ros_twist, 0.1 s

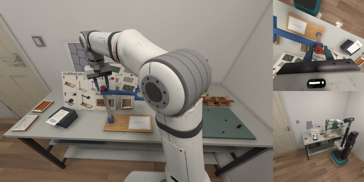R 440 346 316, 0 0 -100, -44 90 0, 38. Base. Head 2 38. Camera 10 153 632, 79 3 -62, 4 -100 0

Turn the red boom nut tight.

twist: {linear: {x: 0.000, y: 0.000, z: 0.000}, angular: {x: 0.00, y: 0.00, z: -1.17}}
gripper: {position: 0.000}
cmd_vel: {linear: {x: 0.000, y: 0.000}, angular: {z: 0.00}}
head: {pan: 0.00, tilt: 0.00}
